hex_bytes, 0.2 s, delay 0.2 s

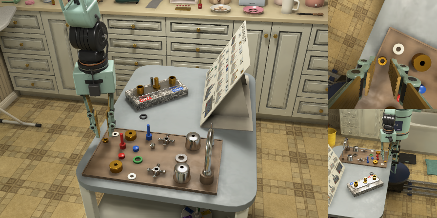R -225 701 917, 0 100 0, 100 0 8, 29. Base. Camera 765, -1 56 83, 100 3 0

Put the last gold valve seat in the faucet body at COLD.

8047FC839800800800D51800800800
